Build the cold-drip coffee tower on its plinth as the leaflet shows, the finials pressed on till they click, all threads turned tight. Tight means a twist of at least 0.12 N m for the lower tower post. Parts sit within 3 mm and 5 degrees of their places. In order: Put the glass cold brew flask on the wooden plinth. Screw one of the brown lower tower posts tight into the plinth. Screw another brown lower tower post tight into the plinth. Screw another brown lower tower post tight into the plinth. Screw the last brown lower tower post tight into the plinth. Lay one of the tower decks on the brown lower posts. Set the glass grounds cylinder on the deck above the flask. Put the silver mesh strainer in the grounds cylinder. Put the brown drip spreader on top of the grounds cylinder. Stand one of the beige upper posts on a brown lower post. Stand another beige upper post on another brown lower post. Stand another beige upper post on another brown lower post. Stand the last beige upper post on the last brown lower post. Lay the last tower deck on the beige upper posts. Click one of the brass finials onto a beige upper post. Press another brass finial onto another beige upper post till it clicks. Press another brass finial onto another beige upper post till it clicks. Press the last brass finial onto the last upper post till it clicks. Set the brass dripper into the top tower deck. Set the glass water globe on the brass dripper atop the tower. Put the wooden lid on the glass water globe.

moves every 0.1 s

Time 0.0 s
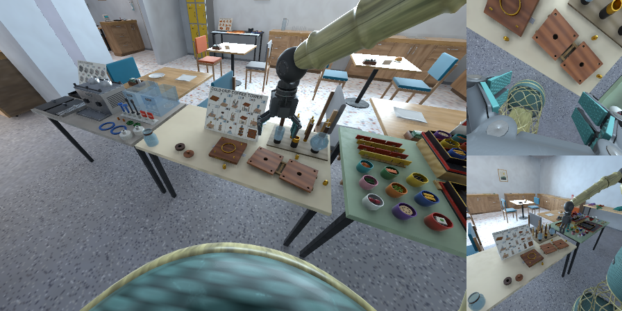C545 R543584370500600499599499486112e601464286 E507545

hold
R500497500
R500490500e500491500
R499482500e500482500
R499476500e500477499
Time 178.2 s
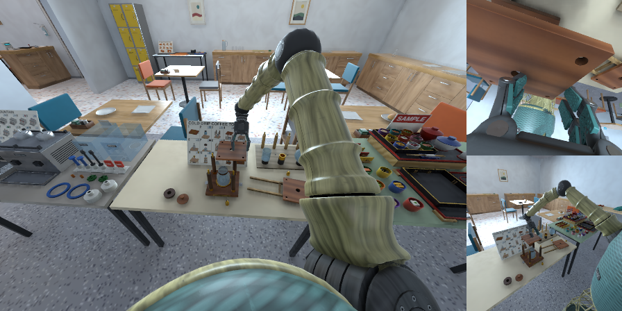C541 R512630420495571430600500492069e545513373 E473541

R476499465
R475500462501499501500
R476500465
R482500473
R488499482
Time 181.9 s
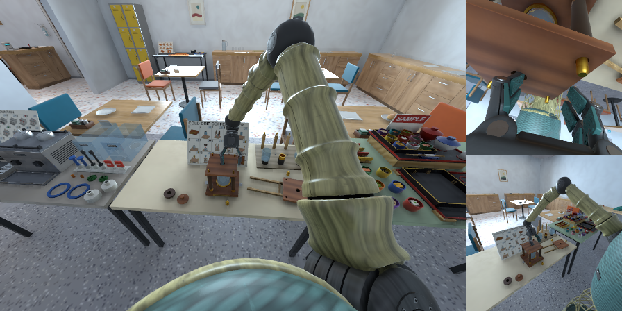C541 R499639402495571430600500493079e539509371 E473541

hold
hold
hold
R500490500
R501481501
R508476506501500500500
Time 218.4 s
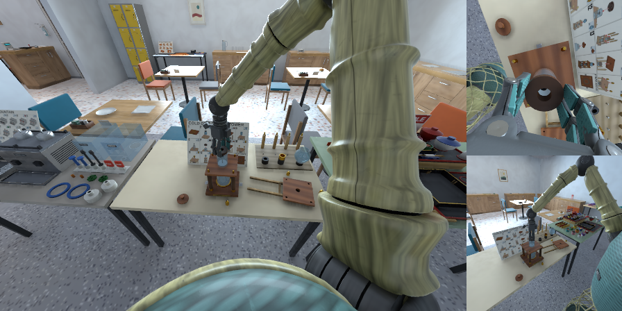C541 R488618405500600500557501582061e553478347 E473541

R500504500
R500505500
R500505500
R500505499
R500505499
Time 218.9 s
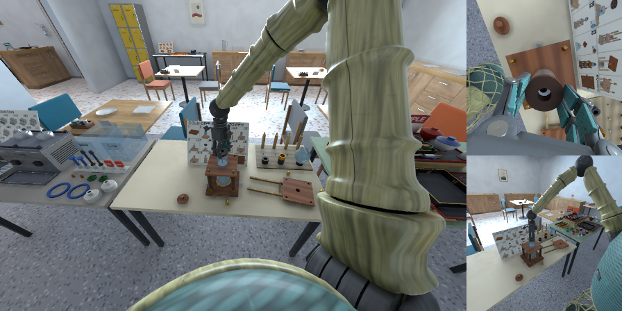C541 R488621405499600500557501582061e552479348 E473541

R500505499
R499505500
R500500500
hold
hold
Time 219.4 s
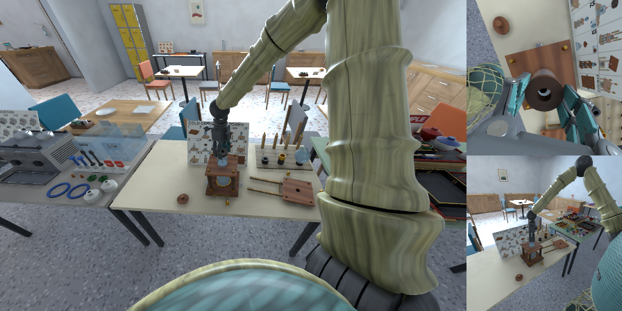C541 R488622405499600500557501582061e552479348 E473541

hold
hold
hold
R499500500500500500515
hold
hold
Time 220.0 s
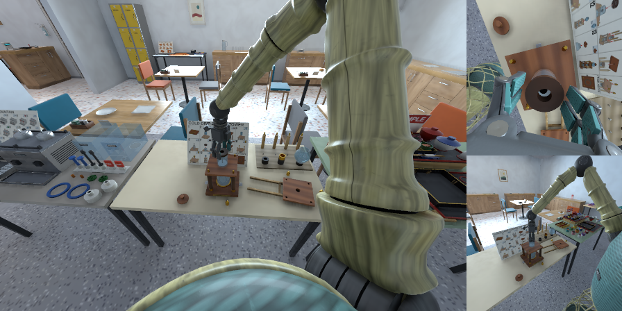C541 R488622405499600500557501582076e552479348 E473541

R500499499
hold
hold
hold
R500490500
R501481501
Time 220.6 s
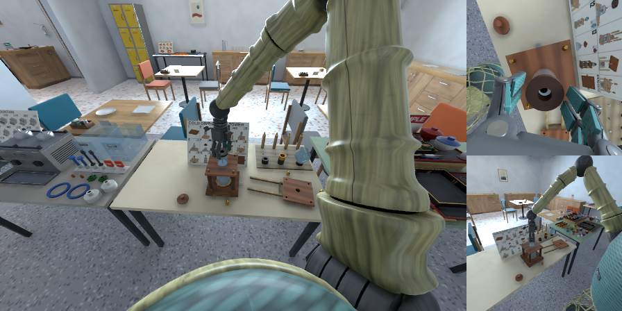C541 R488620404500600500557501582076e553479347 E473541

R505477507
R512480516
R524487531
R535495542500500500474
R541501549e528520516
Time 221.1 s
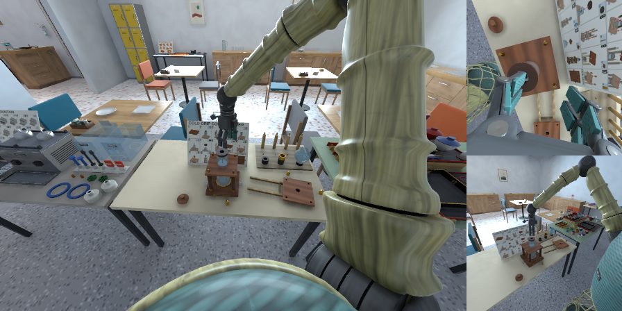C541 R498612417499600500557501582070e562480348 E473541

R541504551e526523518
R541506551e522525519
R541508550501500499500e519526519
R541510550
R541512551
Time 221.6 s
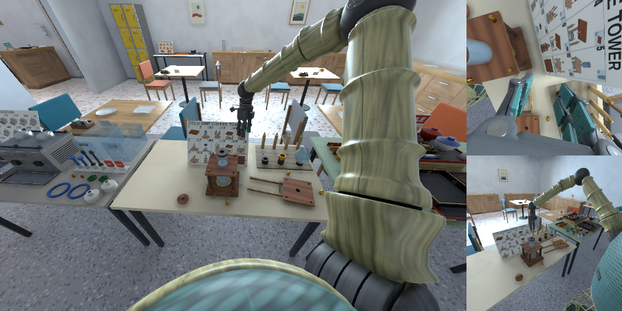C541 R518615441499600499557501582050e575494358 E473541

R541513550
R540513550501500499500
R540515550e507537521
R540517550e506541522
R539519549
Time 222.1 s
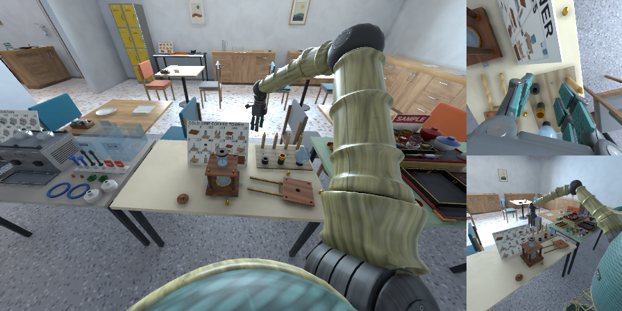C541 R543623470499600499557501582050e580513369 E473541

R538520548
R533523543
R528525536
R518523523
R509518512
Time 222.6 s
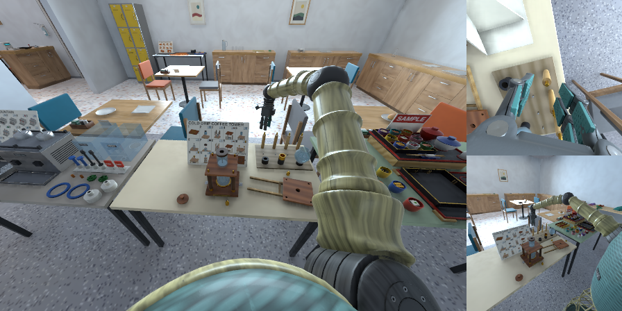C541 R559634490499600499557502582050e577536379 E473541

R502509504
hold
hold
hold
R499509498501500499500
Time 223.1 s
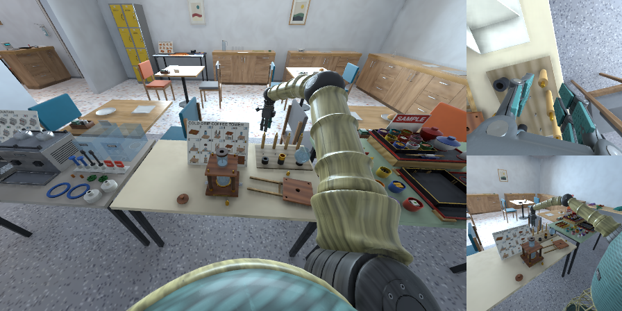C541 R561638492499600500557501582050e576539380 E473541

R498520497
R498529497
R499533499
R500533499
R500528499
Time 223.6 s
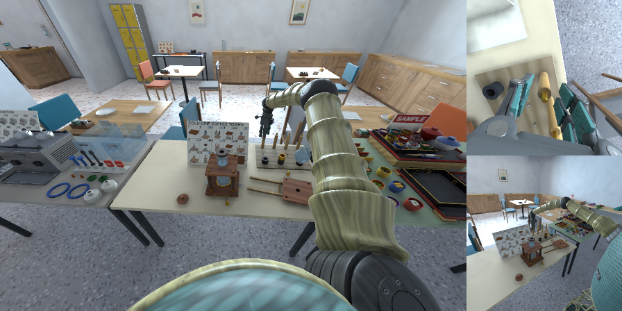C541 R561653491500600500557500582050e574546382 E473541

R500520499
R499513499
R499506499
hold
hold
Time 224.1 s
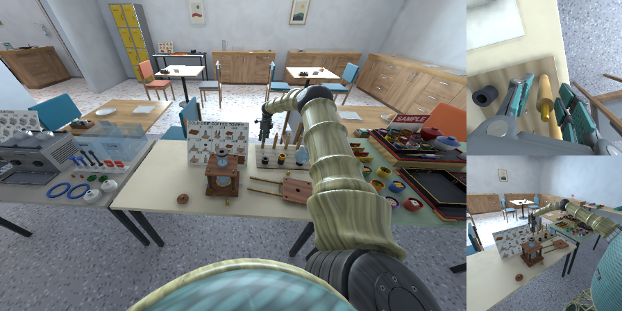C541 R561660491500600500557500582050e574550383 E473541

hold
hold
hold
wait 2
R499499499500500500460
R499499499500500500460
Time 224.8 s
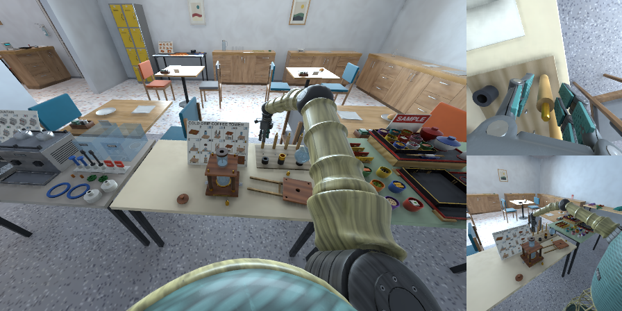C541 R560660491500600500557500582045e574550383 E473541

R500499499500500500460
R500499500500500500464
hold
hold
R499495499
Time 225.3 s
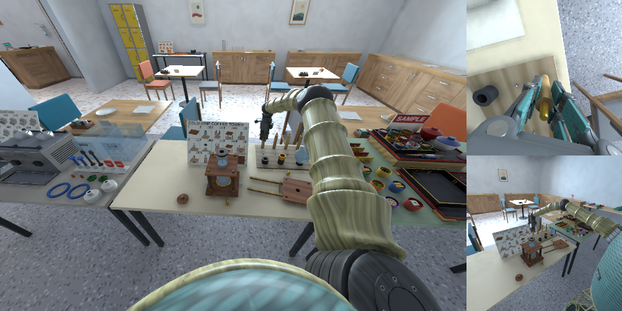C541 R561660491500600500557500582020e574550383 E473541

R499489499e504494498
R500481499e506490497
R500474499
R500473500
R499479500
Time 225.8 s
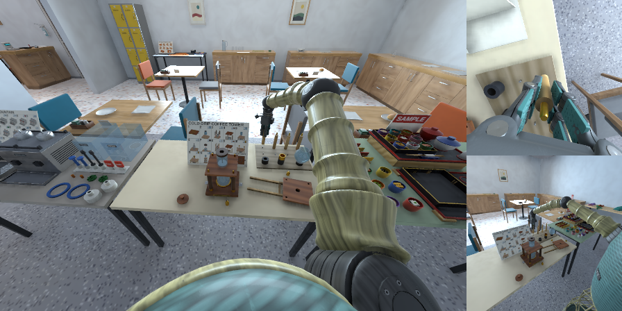C541 R561649491500600501557500582020e576544382 E473541

R499488500
hold
R500499499
hold
hold
R499489498
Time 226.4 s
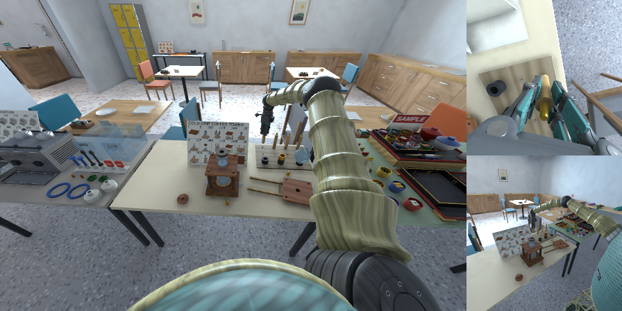C541 R561647491500600500557500582020e576542381 E473541

R497477497
R492460492
R486449485
R478445476
R472448470e506453479
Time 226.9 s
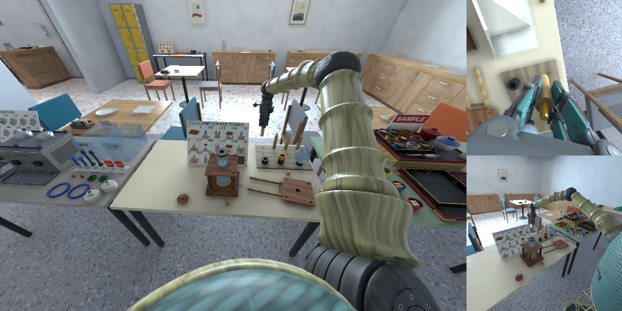C541 R555627485500600501557499582020e578525375 E473541

R467453465e505454477
R464458461
R461462458
R460466457
R458469455
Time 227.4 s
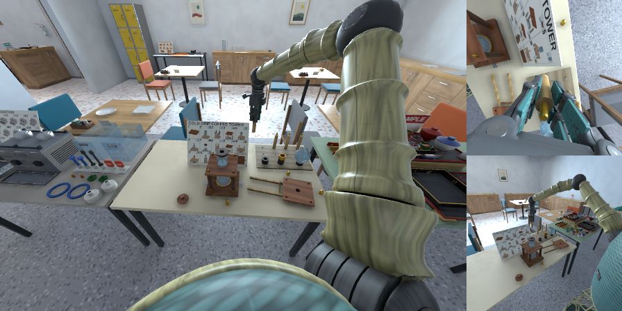C541 R534604463501600501557499582020e578501362 E473541

R458472454e494467477
R457475454
R457478453
R456480453
R455482452
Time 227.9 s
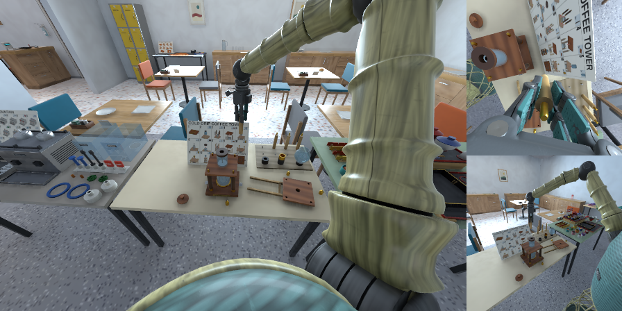C541 R511592438501600501557499582020e572483349 E473541

R455485452e485477480
R455488451
R455491451499500501500
R453494450
R454500450
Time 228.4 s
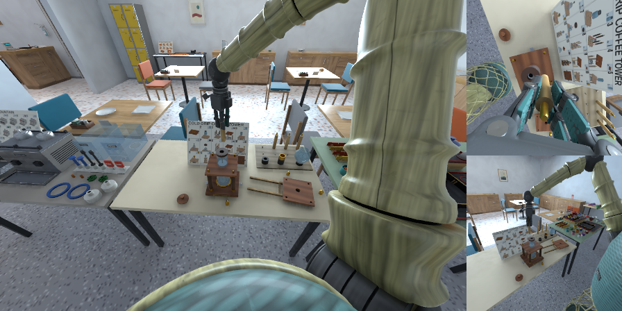C541 R487587413501600501557499582020e561471338 E473541

R454506451e473488487
R457517454e471493493
R462526459
R472536469
R481540479
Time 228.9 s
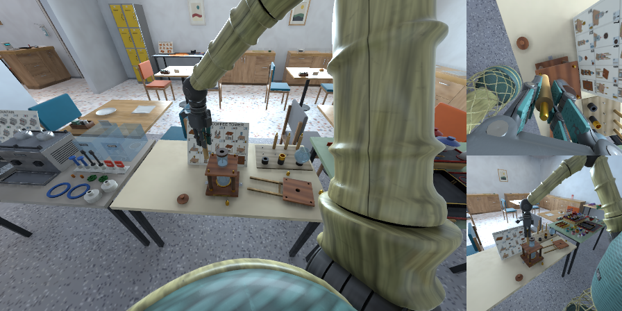C541 R469600392501600501557499582020e545468335 E473541

R490535489
R496525496
R499512499
hold
hold
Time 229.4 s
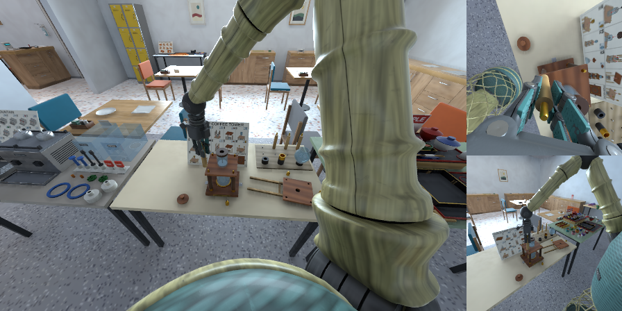C541 R467609391500600501557499582020e538471338 E473541

R500500499
R501501499
R503502499
R504502499
R504503499
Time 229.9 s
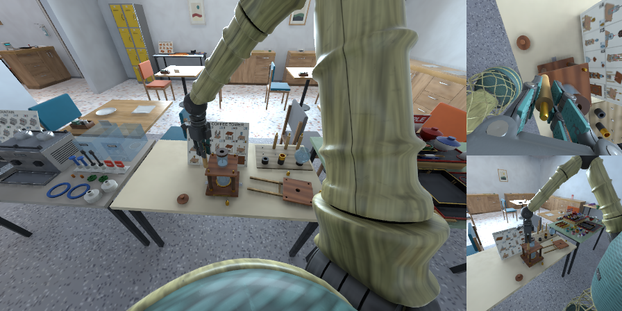C541 R468610390500600501557499582020e539471338 E473541

R504503499
R503503498499500500500
R503503498
R503504499
R502505499
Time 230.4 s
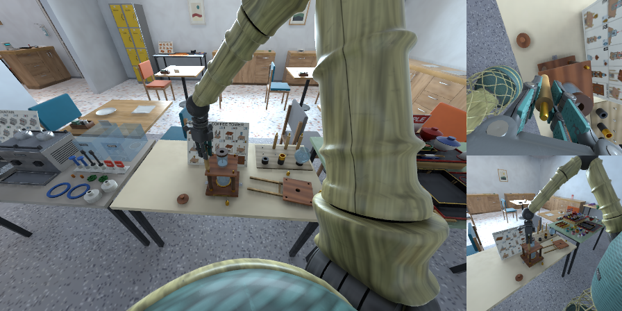C541 R470612390500600500557500582020e539471339 E473541

R501505499
R501505500
R501505500
R500505500
R500505500
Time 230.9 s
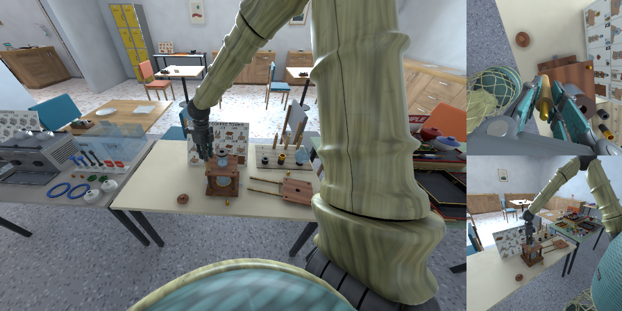C541 R470615390500600500557500582020e538472340 E473541

R500505500
R500505499
R500505499e502504504
R500504500e503504505
R500504500e500503504
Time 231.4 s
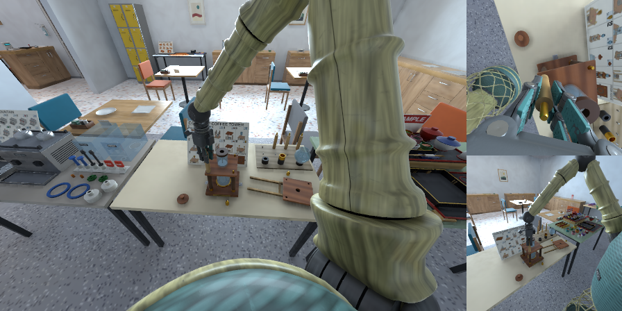C541 R470618390500600500557500582020e538474342 E473541

R499505500e498502503
R499505499e498502502
R500504499e498502501
R500500500
hold
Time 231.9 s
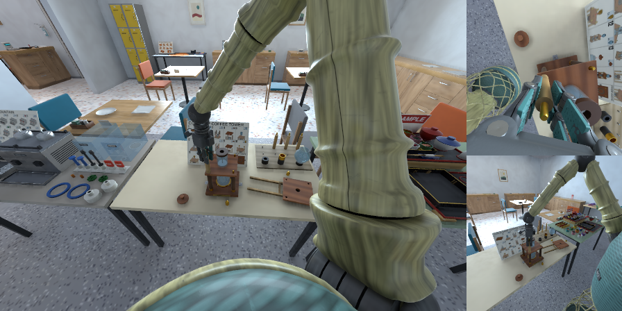C541 R470619390500600500557500582020e537474342 E473541

hold
hold
hold
hold
R500500499500500500518
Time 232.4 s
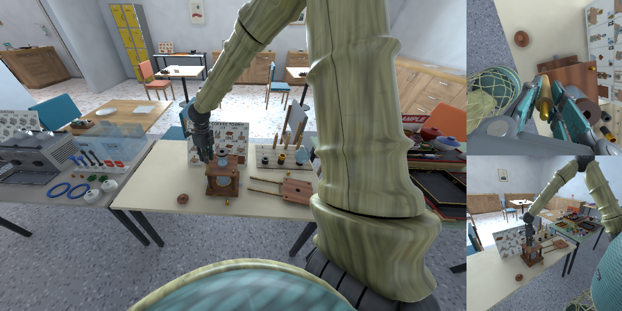C541 R470619390500600500557500582020e538474342 E473541

hold
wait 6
R500500500
hold
hold
R500490500
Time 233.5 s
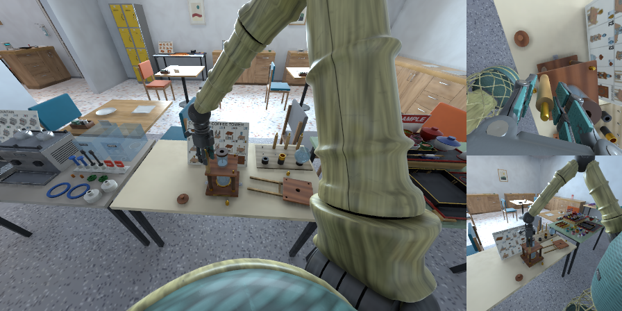C541 R470619390500600500557500582038e538474342 E473541

R500477500
R500463500
R500457500
R502462503
R508474507499500500500
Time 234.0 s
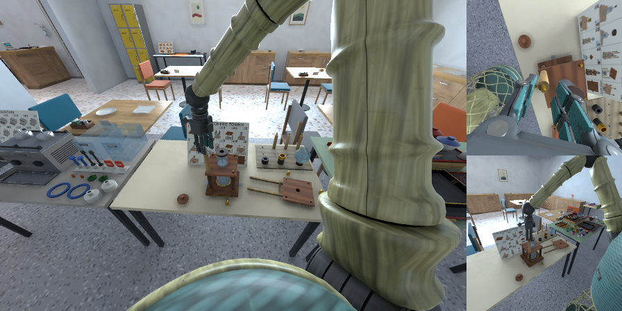C541 R471601390500600500557500582038e545468335 E473541

R521486519e525502504
R534494531500500500512e531507510
R544501539
R548505543
R548508544
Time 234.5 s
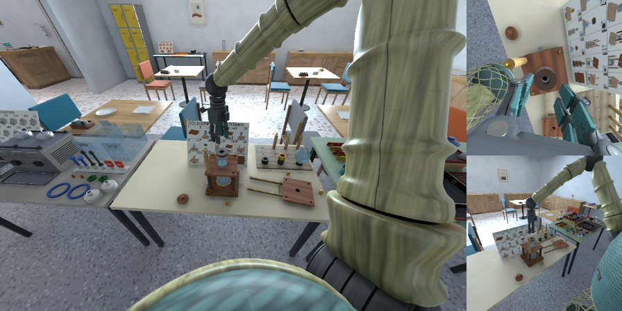C541 R489598407499600499557501582050e561472339 E473541

R548511544e529519517
R548513543e528521518
R549514544e526522517
R548514544e523523517
R548515543e521524517
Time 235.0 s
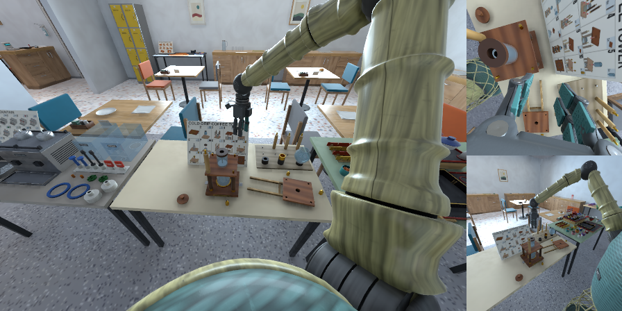C541 R516605430499600499557501582050e576484349 E473541

R547515543e520525516
R548516544e518527517
R548517544e517528517
R547517543e515529518
R546518542e513531518
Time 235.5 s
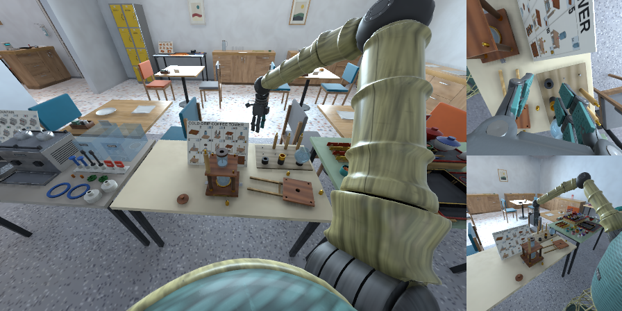C541 R542614453499600499557502582050e587499358 E473541

R546518543e510533518
R546519543e508536519
R546520543e505538520
R546523542e502541520
R544524541e499544521
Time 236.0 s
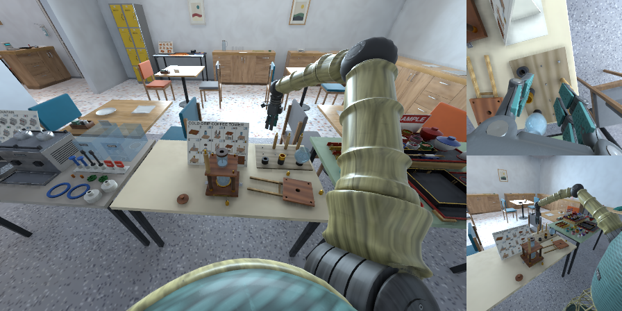C541 R565623473499600498557502582050e591520369 E473541

R540526537e496544520
R532525532e494542517
R521523521e495533512
R510518511e496521507
R503509504e498509503
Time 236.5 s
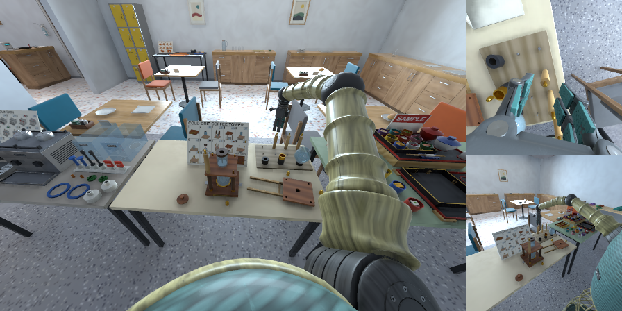C541 R583638489499600499557502582050e589540377 E473541

Re499501501
R498498499501500499500
hold
R499501499
R499509499501499499500
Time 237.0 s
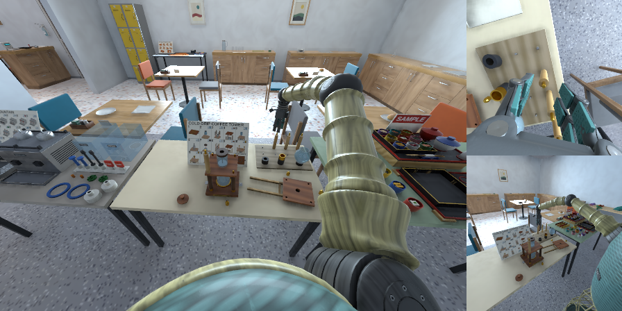C541 R583638490499600500557501582050e589540377 E473541

R498519498
R497528499
R498532499
R500532499
R500528499
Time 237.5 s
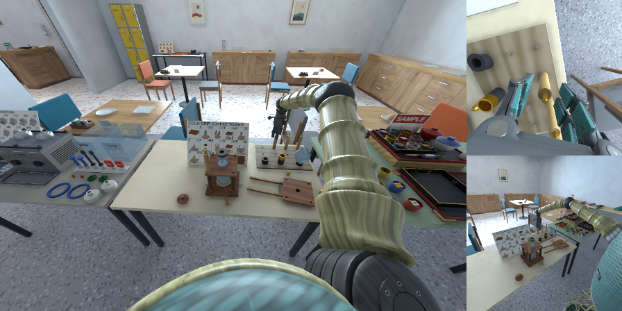C541 R583651490500600500556500583050e587547379 E473541

R499520499
R499513499
hold
hold
R499499500
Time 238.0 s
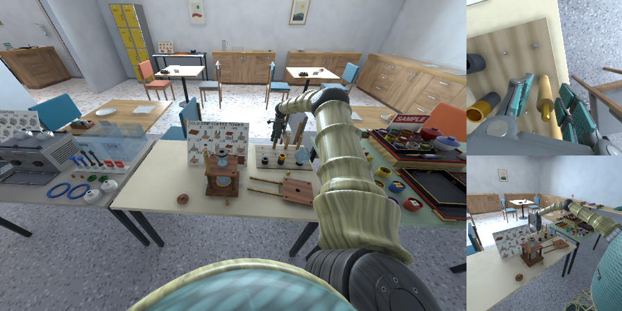C541 R583660489500600500556500583050e586551380 E473541

hold
R499499499500500500460
R500499499500500500460
R500499499500500500460
R500499500500500500466
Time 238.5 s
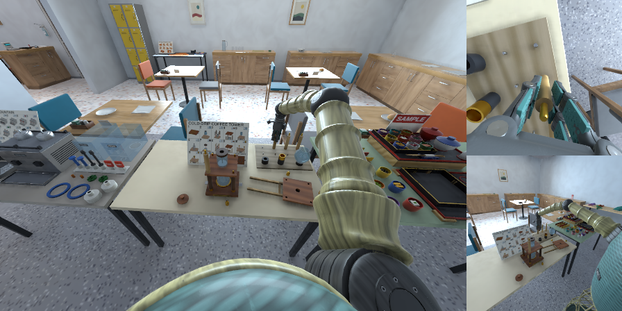C541 R583660490500600500556500583021e586551380 E473541

hold
hold
R499498499
R499492499
R499485499
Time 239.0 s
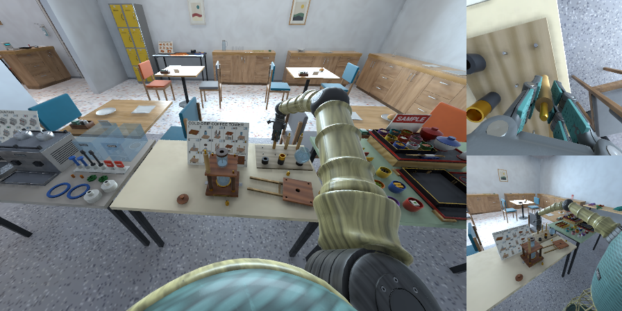C541 R583659489500600500556500583021e586550380 E473541

R499477499e505488496
R499473499e506486495
R500477499
R500483500
R500491500
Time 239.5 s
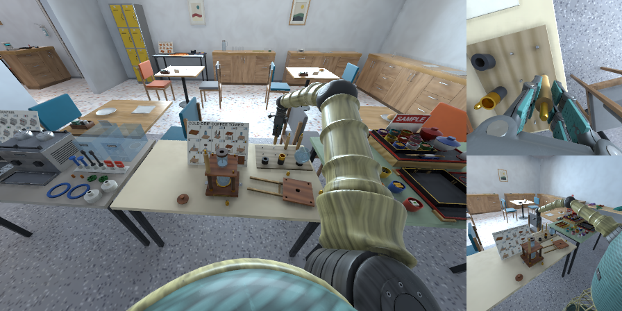C541 R583648490500600500556500583021e588544378 E473541

hold
hold
R499499499
R498498499
R496490496
R492482490
